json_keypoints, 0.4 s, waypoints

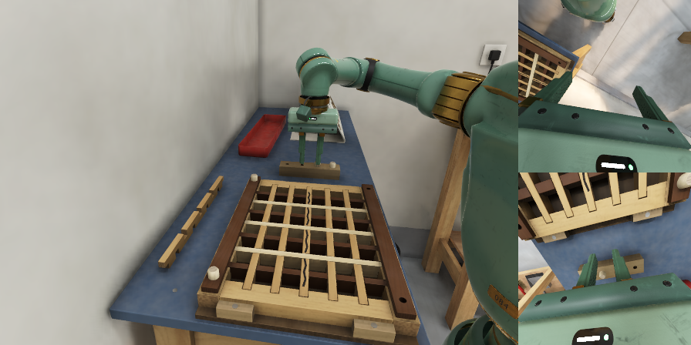R 395 -367 66, -1 0 -100, 94 -34 -1, 28. L 356 206 221, 0 0 -100, 0 100 0, 110. Base. Camera 644 323 361, -16 -89 -42, -98 17 0
{"right": {"points": [395.4, -367.1, 185.7, 372.1, -358.9, 65.9, 417.1, -374.9, 65.5]}, "left": {"points": [356.5, 206.3, 340.8, 356.2, 271.2, 220.8, 356.4, 141.2, 220.8]}, "base": [0.0, 0.0, 0.000]}

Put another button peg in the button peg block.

{"right": {"points": [485.6, -248.0, 196.8, 462.8, -239.4, 76.9, 507.8, -255.5, 76.7]}, "left": {"points": [356.3, 206.6, 340.9, 356.1, 271.4, 220.8, 356.3, 141.4, 221.0]}, "base": [0.2, 0.1, 0.000]}
